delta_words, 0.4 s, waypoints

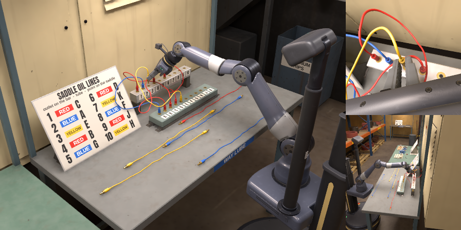R -112 911 1760, -69 71 15, 22 1 97, 10. Base. Camera 1937, 0 54 84, 100 0 0

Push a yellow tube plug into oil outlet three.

R right 1 down 20 near 1 tipaway 0 close 10 B500500500
